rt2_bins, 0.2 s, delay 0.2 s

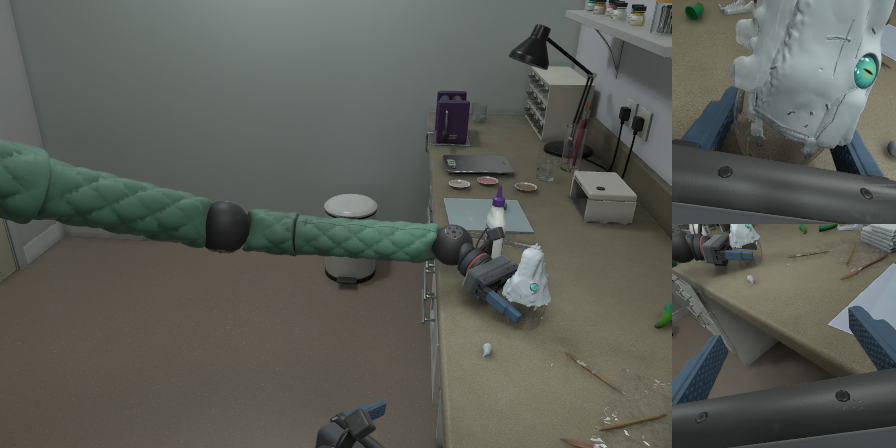R 849 348 80, 33 92 -21, 94 -34 0, 110. L 918 796 37, 88 -40 -26, -42 -91 0, 75. Camera 1028 -188 650, -43 80 -43, 88 47 0

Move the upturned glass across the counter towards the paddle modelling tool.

0 128 128 128 128 128 128 0 128 128 131 128 128 128 104
